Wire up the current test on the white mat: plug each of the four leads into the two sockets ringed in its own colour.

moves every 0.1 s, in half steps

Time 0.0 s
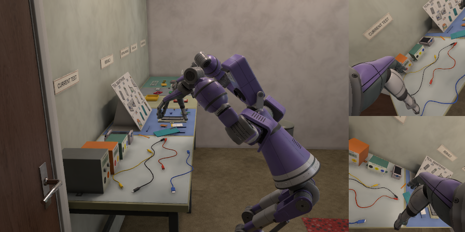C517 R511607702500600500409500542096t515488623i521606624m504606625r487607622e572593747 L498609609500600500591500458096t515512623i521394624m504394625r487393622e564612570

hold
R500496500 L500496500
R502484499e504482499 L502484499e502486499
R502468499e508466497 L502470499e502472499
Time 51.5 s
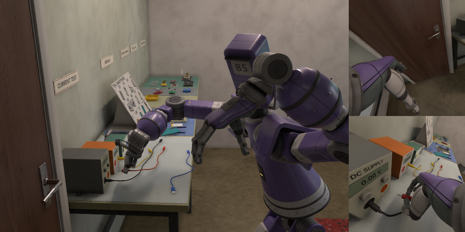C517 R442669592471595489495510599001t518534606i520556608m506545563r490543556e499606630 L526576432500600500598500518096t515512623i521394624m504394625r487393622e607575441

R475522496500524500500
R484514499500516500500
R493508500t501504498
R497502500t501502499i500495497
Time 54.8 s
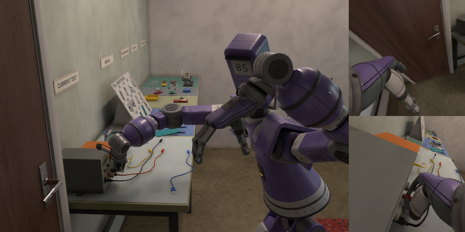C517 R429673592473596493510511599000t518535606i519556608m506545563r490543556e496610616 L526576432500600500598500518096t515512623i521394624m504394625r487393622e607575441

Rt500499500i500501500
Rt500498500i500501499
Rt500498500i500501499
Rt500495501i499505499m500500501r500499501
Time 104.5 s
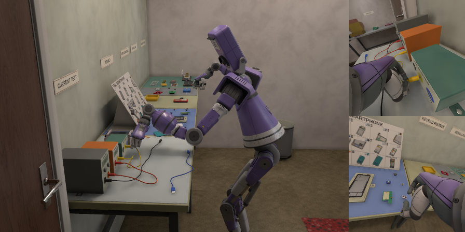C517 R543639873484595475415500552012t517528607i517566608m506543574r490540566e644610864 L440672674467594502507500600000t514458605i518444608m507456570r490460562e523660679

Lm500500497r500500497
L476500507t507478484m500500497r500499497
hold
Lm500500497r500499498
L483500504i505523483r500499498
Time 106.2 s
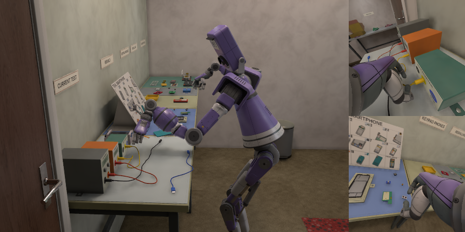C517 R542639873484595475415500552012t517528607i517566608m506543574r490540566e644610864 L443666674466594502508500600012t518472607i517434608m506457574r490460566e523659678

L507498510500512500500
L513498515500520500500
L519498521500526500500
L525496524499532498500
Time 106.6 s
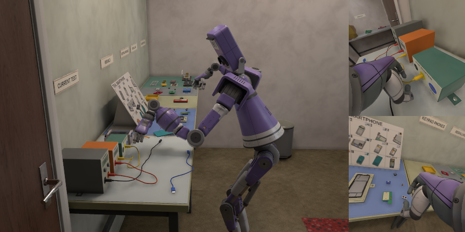C517 R542639873484595475415500552012t517528607i517566608m506543574r490540566e644610864 L446665677467594507521500598012t518472607i517434608m506457574r490460566e527661676

L524496527499536498500e528508473
L525498529499538498500e528508470
L524498527500536500500
L525498529500538500500
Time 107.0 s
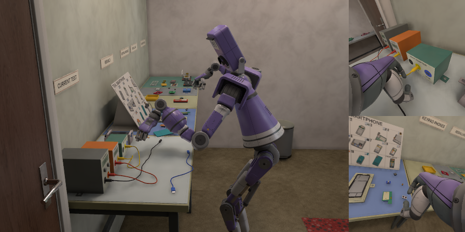C517 R542639873484595475415500552012t517528607i517566608m506543574r490540566e644610864 L451665683470594514546501589012t518472607i517434608m506457574r490460566e532663670

L524498530499538498500
L525500529499538498500
L524498527499536498500
L524498527500536500500
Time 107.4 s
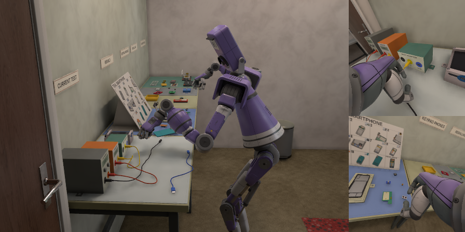C517 R542639873484595475415500552012t517528607i517566608m506543574r490540566e644610864 L457664689476595520568502573012t518472607i517434608m506457574r490460566e537665667

L524500530500538500500
L524502530499538498500
L522504528499536498500
L524506527500536497500
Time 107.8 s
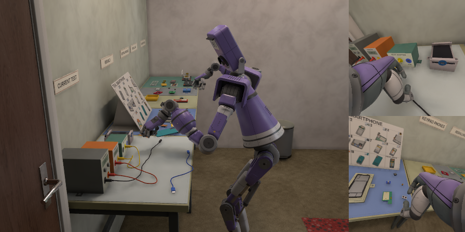C517 R542639873484595475415500552012t517528607i517566608m506543574r490540566e644610864 L462665696482595525586502552012t518472607i517434608m506457574r490460566e542666663

L523508525500536497500
L521510527500538500500e521496481
L521512527500538500500
L521516527500538500500
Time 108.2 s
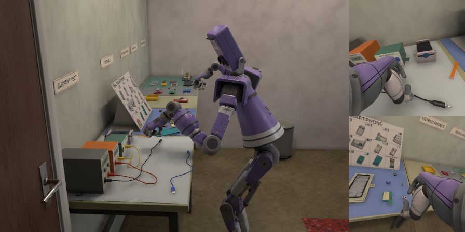C517 R542639873484595475415500552012t517528607i517566608m506543574r490540566e644610864 L467667702491595529596502527012t518472607i517434608m506457574r490460566e546665660

L521518527499536498500
L520520525499536498500
L519520523499536498500
L518520522500534500500
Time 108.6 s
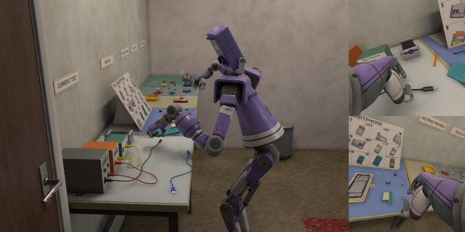C517 R542639873484595475415500552012t517528607i517566608m506543574r490540566e644610864 L472671707499596529600501500012t518472607i517434608m506457574r490460566e550665657

L515518521500530500500
L510514515502522499500
L507508510500514497500
L503504505500506500500
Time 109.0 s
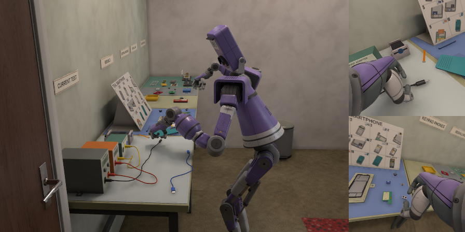C517 R542639873484595475415500552012t517528607i517566608m506543574r490540566e644610864 L474674711505596529599500483012t518472607i517434608m506457574r490460566e551665656

hold
L500500500500500500500
L500498500
hold
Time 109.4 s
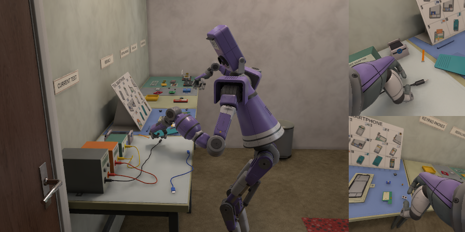C517 R542639873484595475415500552012t517528607i517566608m506543574r490540566e644610864 L475674711505596529598500482012t518472607i517434608m506457574r490460566e551665656

L501502502
L502508513500504500500
L503518525500506500500
L504530537500508500500
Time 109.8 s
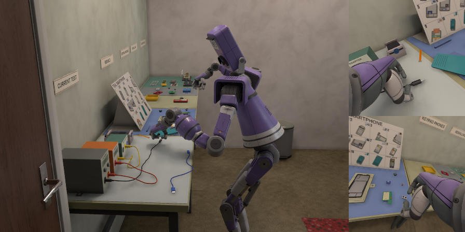C517 R542639873484595475415500552012t517528607i517566608m506543574r490540566e644610864 L475676714506596528598500479012t518472607i517434608m506457574r490460566e551665657

L507538541500510500500
L506538530
L502532513
L500518503
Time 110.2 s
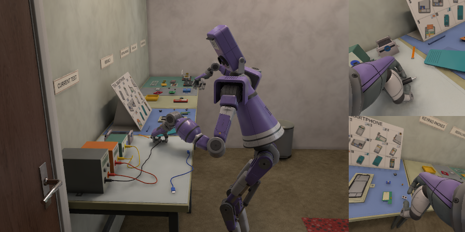C517 R542639873484595475415500552012t517528607i517566608m506543574r490540566e644610864 L476683720507596528597500475012t518472606i517434608m506457574r490460566e552668660

hold
L500504500t500498500i500503500
Lt500496500i501505500
hold
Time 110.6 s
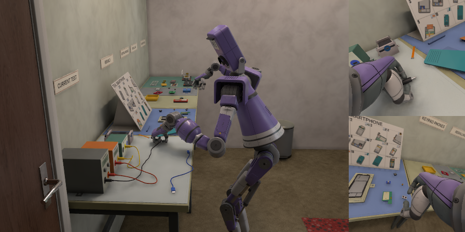C517 R542639873484595475415500552012t517528607i517566608m506543574r490540566e644610864 L476683720507596528597500475009t518471606i518437608m506457574r490460566e552668660

Lt500496500i501505500
Li500505500
Lt500496500i500505500
Lt500496500i501505500
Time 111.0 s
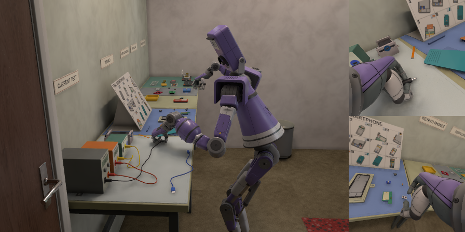C517 R542639873484595475415500552012t517528607i517566608m506543574r490540566e644610864 L476683720507596528597500475004t518469606i518442608m506457574r490460566e552668660

Li500503500
Lt500499499i500502499
Lt500496498i501504497m500500497r500499498
L500504500t500493497i501507496r500500497
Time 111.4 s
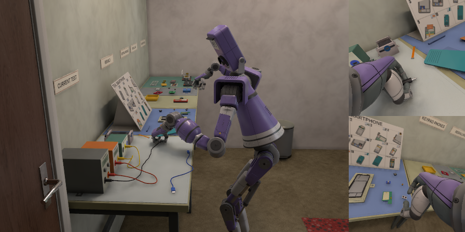C517 R542639873484595475415500552012t517528607i517566608m506543574r490540566e644610864 L476684720507596528597501475002t518467606i519443607m506457573r490459565e552668660

Lm500500497r500500497
Lt500493497i501508496m500500497r500500497
Lm500500497r500500497
Lm500500497r500500497
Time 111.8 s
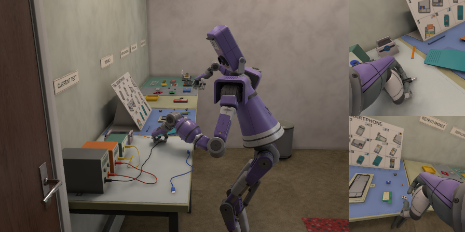C517 R542639873484595475415500552012t517528607i517566608m506543574r490540566e644610864 L476684720507596528597501475001t518466606i519443607m507456569r490460561e552668660

hold
Lm500500497r500499497
L500500500
L500490500m500500497r500499498
L499476496t500495498i501507497m500499497r500499498
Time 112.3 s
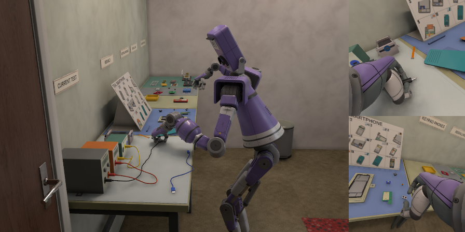C517 R542639873484595475415500552012t517528607i517566608m506543574r490540566e644610864 L476683720507596528597500475001t518466606i519443608m507456565r490459557e552668660

L497466482502490499500t500498499i501505498
L496466466502480499500i501504498r500499500
L494474453502470496500m500500501
L494480446502466496500t500498499r500500501
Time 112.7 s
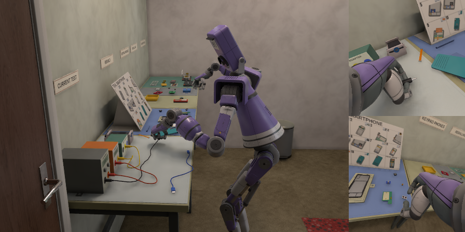C517 R542639873484595475415500552012t517528607i517566608m506543574r490540566e644610864 L475677715505595530599500485002t518466606i519443608m507455563r490458556e552667658

L491480443502464496500m500500502r500500501
L491482443502464496500
L491482443502464496500
L494482443502464496500
